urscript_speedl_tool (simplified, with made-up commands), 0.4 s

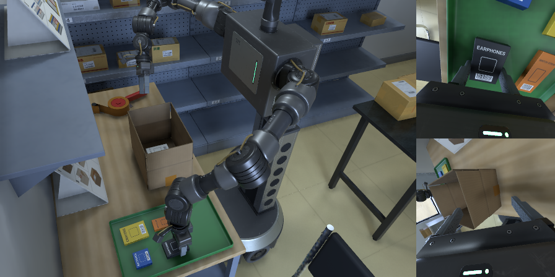R -230 883 1229, 6 81 -59, -33 57 75, 110. L -33 1104 609, 0 100 0, -44 0 90, 59. Base. Camera 1123, 4 68 73, 100 -6 0

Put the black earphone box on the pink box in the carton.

right: speedl(in_tool([0.000, 0.000, 0.000, 0.00, 0.00, 0.00]), a=5)
right: rq_move(1)
left: speedl(in_tool([0.000, 0.000, -0.050, 0.00, 0.00, 0.00]), a=5)
left: rq_move(136)
set_base([0.000, 0.000, 0.000])
